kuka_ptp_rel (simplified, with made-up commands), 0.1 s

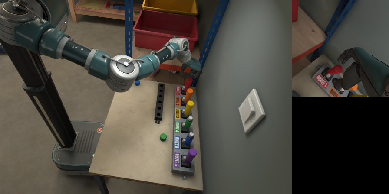R joints 70 14 -80 66 44 -59 49, 695 43 158, -1 2 -100, 99 17 -1, 51, tips 15 13 124, 24 80 126, 6 80 125, -10 41 61, -22 40 56. Torso joints 815. Base. Camera 442 -678 786, 4 66 -75, 100 2 7

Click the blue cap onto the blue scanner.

PTP_REL {A1 0.46, A2 1.80, A3 -0.06, A4 4.70, A5 2.04, A6 -1.80, A7 1.55}
GRIP(51.7)
